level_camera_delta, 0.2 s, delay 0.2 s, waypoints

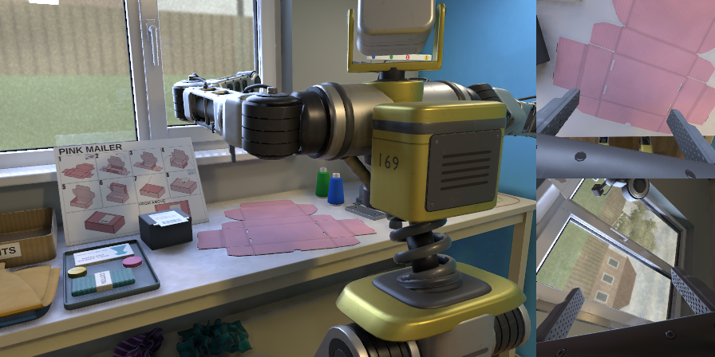R 244 -22 1196, -93 -23 28, -6 -66 -75, 110. L -46 189 1143, 5 100 1, 96 -5 27, 110. Base. Camera 420, 0 22 98, 100 2 0

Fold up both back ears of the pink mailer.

R488551594373520549500 L500500500 B500500501
